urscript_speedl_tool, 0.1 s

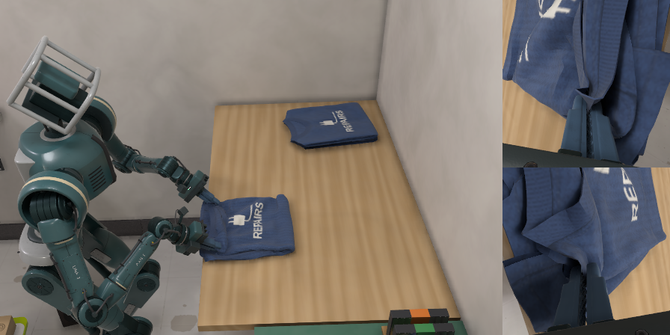R -154 1251 1259, 75 62 22, 64 -77 -1, 4. L -170 1254 1479, 75 63 -20, -64 77 0, 3. Base. Camera 2079, -2 60 80, 100 3 0

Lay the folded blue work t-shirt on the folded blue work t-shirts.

speedl(in_tool([0.005, -0.019, -0.020, 0.00, 0.00, 0.00]), a=5) # right
rq_move(245) # right
speedl(in_tool([0.000, 0.005, -0.007, 0.00, 0.00, 0.00]), a=5) # left
rq_move(246) # left
set_base([0.000, 0.000, 0.00])
